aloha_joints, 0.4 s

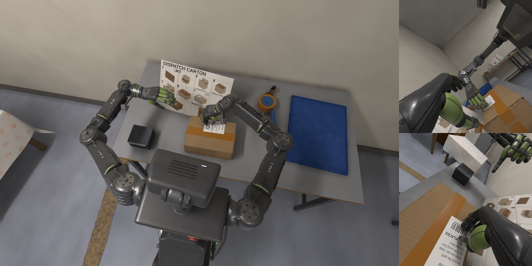R joints 86 23 -91 77 109 -63 -41, 502 -10 928, -4 -9 -99, -1 100 -9, 19, tips 15 32 125, 22 66 127, 5 65 126, -12 62 121, -28 64 110. L joints 68 55 -66 70 -19 82 89, 488 212 1054, -2 -75 -66, 9 66 -75, 81, tips 15 1 125, 21 -94 126, 4 -94 125, -13 -95 121, -28 -95 107. Torso joints 415. Base. Camera -63 -71 1977, 42 9 -90, 20 -98 0
[1.185, 0.958, -1.146, 1.228, -0.328, 1.425, 1.547, 0.84, 0.015, 0.001, 0.125, 0.021, -0.094, 0.126, 0.004, -0.094, 0.125, -0.013, -0.095, 0.121, -0.028, -0.095, 0.107, 1.497, 0.402, -1.590, 1.350, 1.902, -1.093, -0.722, 0.19, 0.015, 0.032, 0.125, 0.022, 0.066, 0.127, 0.005, 0.065, 0.126, -0.012, 0.062, 0.121, -0.028, 0.064, 0.110, 0.415, 0.000, 0.000, 0.000]

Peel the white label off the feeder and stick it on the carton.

[1.188, 0.956, -1.146, 1.229, -0.330, 1.422, 1.551, 0.84, 0.015, 0.001, 0.125, 0.021, -0.095, 0.126, 0.004, -0.094, 0.125, -0.013, -0.094, 0.122, -0.028, -0.095, 0.107, 1.489, 0.527, -1.598, 1.380, 1.930, -1.121, -0.818, 0.19, 0.015, 0.032, 0.125, 0.021, 0.065, 0.127, 0.004, 0.065, 0.127, -0.012, 0.062, 0.121, -0.027, 0.065, 0.109, 0.413, 0.000, 0.000, 0.000]
